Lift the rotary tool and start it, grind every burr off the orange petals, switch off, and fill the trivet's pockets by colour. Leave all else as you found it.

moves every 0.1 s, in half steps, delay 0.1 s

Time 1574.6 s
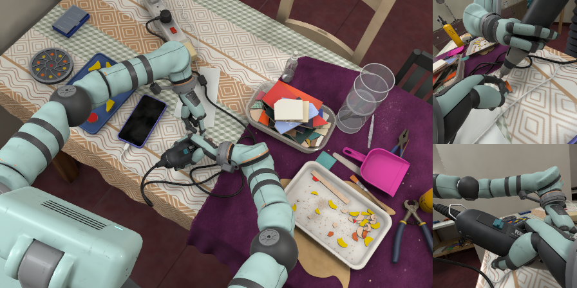C564 R498770367417544466455482587014t508514606i521547604m504534591e547724298 L505786396474592471413491548000t528435580i524408602m504466554e441730378

hold
hold
R500496497 Li494511502
hold
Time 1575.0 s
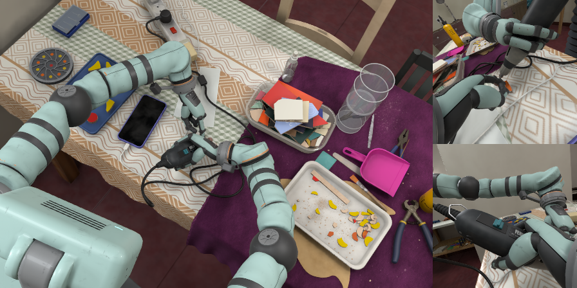C564 R498770367417544466454482587014t508514606i521547604m504534591e547724298 L505786396474592471413491548000t528435580i524408602m504466554e441730378

R500496497
hold
Li494510503
Li494509503
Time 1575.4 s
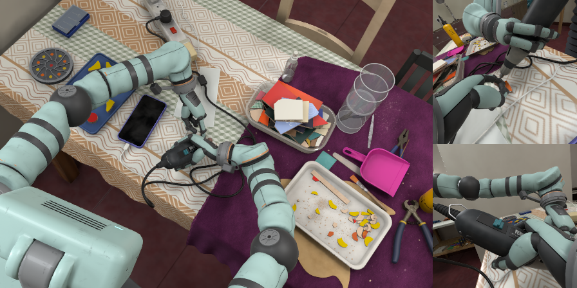C564 R498770367417544466454482587014t507514606i521547604m504534591e547724298 L505786396474592471413490548000t528435580i524408601m504466554e441730378

hold
R500496497499498498500
R503496497499496498500 Li494510504
R503496497500496500500 Li494511504
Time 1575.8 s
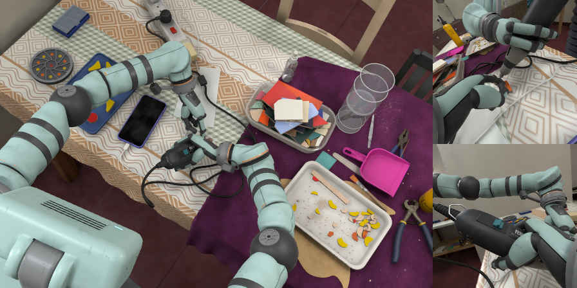C564 R498770367417544465454483587014t507514606i521547604m504534591e547724298 L505786396474592471413490548000t528435580i524407601m504466554e441730378

R503496497500496500500 Li494512504
R503494497500496500500
R503494497500496500500
R502496496500496500500 Li494511503
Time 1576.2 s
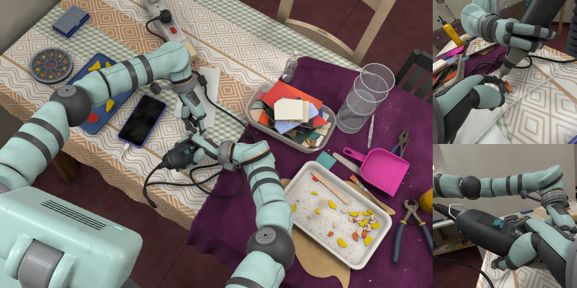C564 R498770366418544463452483586014t507514606i521547604m504534591e545724299 L505786396474592471413491548000t528435580i524408602m504466554e441730378

R502496496502496499500
R503496497502496499500
R503496497500496500500
R502496496500496500500
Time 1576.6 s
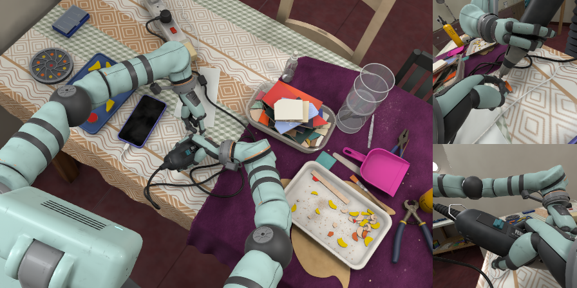C564 R499770366419544461449482584014t507514606i521547604m504534591e544725299 L505786396474592471413491548000t528435580i524408602m504466554e441730378

R502496496500496500500
R503496497500496500500
R503496497500496500500
R502496496500496500500
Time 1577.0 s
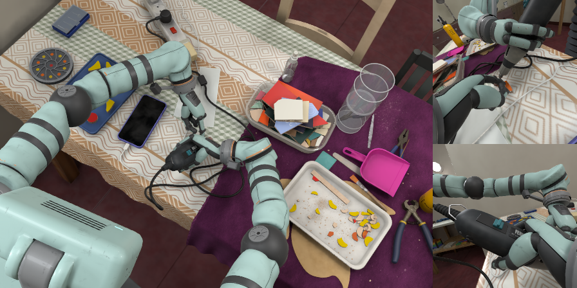C564 R499770366420544459447482583014t507514606i521547604m504534591e543726300 L505786396474592471413491548000t528435580i524408602m504466554e441730378

R502494496500496500500
R503494497502496499500
R502496496502496499500
hold
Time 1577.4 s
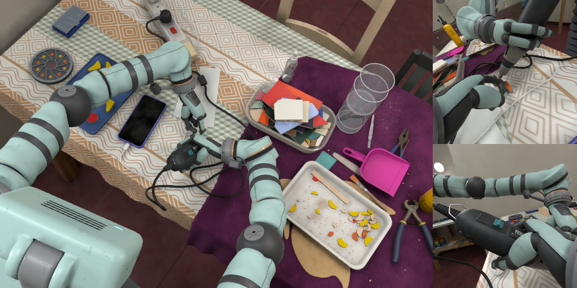C564 R500770365421544457445482582014t507514606i521547604m504534591e541727301 L505786396474592471413491548000t528435580i524408602m504466554e441730378

hold
hold
R500496497500498500500
hold
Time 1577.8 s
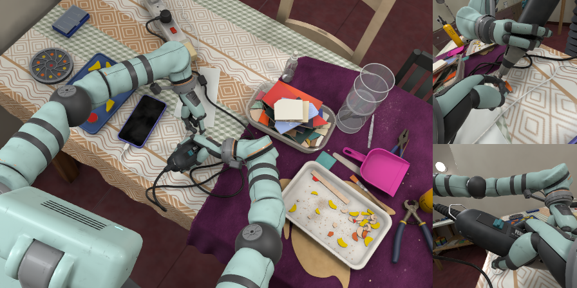C564 R500770365422544456445482581014t507514606i521547604m504534591e540727301 L505786396474592471413491548000t528435580i524408602m504466554e441730378

Li494511502
hold
R500494497
Li494512503
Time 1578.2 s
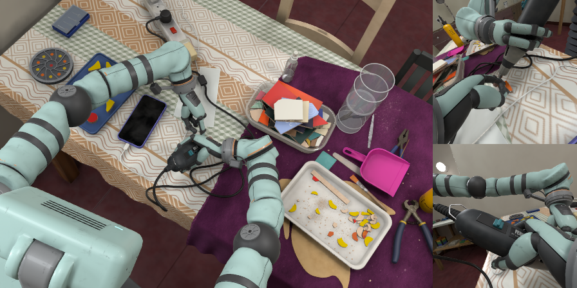C564 R500770365422544456444482581014t508514606i521547604m504534591e540727301 L505786396474592471413491548000t528435580i524408602m504466554e441730378

Li494510503
hold
hold
hold
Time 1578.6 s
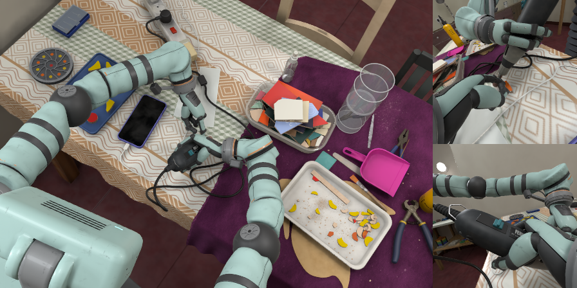C564 R500770365422544456444482581014t507514606i521547604m504534591e539727301 L505786396474592471413490548000t528435580i524408601m504466554e441730378

Li494511504
R500496497
Li494512504
hold
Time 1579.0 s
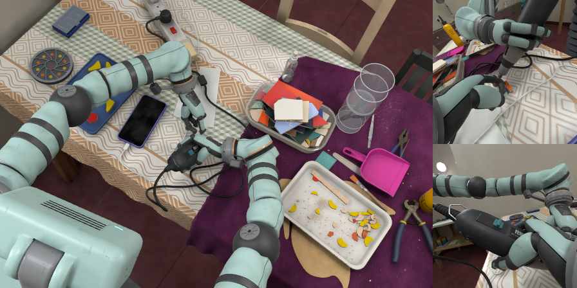C564 R500770365422544456444482581014t507514606i521547604m504534591e539727302 L505786396474592471413491548000t528435580i524408602m504466554e441730378

hold
R499496498
hold
hold
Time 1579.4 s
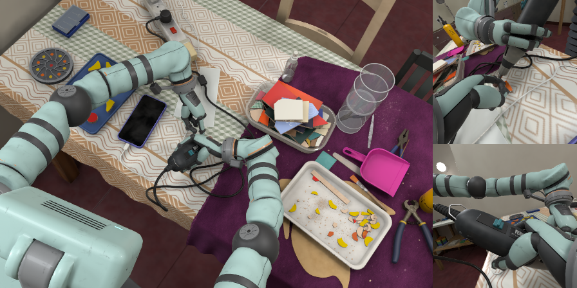C564 R500770366422544456444482581014t508514606i521547604m504534591e539728302 L505786396474592471413491548000t528435580i524408602m504466554e441730378

hold
hold
Li494511503
hold
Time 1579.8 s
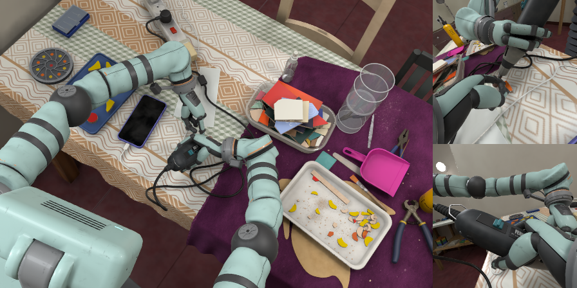C564 R500770366422544456444482581014t508514606i521547604m504534591e539728302 L505786396474592471413491548000t528435580i524408602m504466554e441730378

hold
hold
hold
hold
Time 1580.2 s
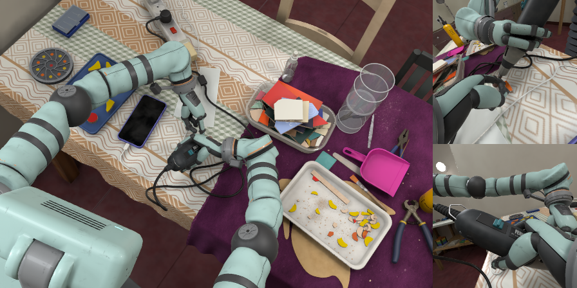C564 R500770366422544456444482581014t508514606i521547604m504534591e539728302 L505786396474592471413491548000t528435580i524408602m504466554e441730378

hold
hold
hold
Li494511502
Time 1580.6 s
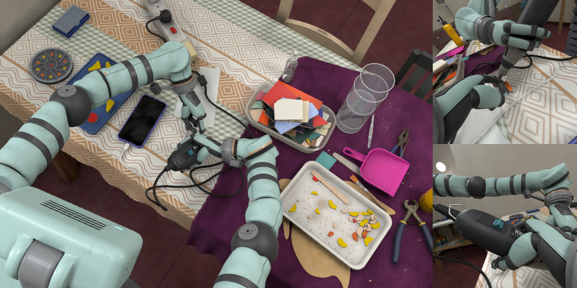C564 R500770366422544456444482581014t508514606i521547604m504534591e539728302 L505786396474592471413491548000t528435580i524408602m504466554e441730378

hold
R499496498
Li494512503
Li494511503
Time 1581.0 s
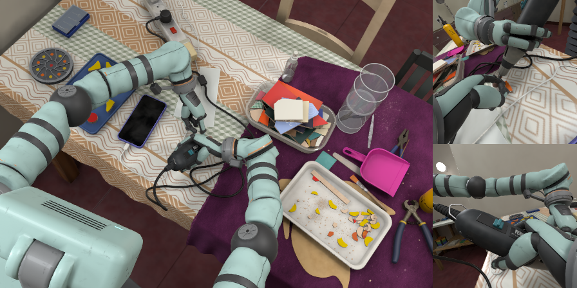C564 R500770366422544456444482581014t508514606i521547604m504534591e538728302 L505786396474592471413491548000t528435580i524408601m504466554e441730378

hold
hold
hold
Li494511504
